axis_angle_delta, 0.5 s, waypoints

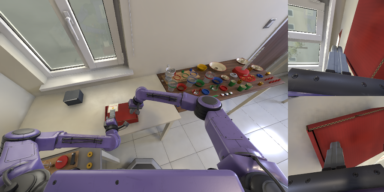R 481 94 91, -8 39 -92, -19 90 40, 0. L 448 214 144, 95 22 -21, -20 -4 -98, 0. Base. Head 0 52. Camera 125 0 727, 62 0 -78, 0 -100 0

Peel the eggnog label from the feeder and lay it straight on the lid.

right position: 5.6 3.1 1.9; rotation: 0.06 0.18 0.98 0.5
left position: -0.4 -4.8 -4.8; rotation: -0.24 0.97 -0.04 7.8; gripper: 0.0
base: 0.0 0.0 0.0
head: 0.1 0.0
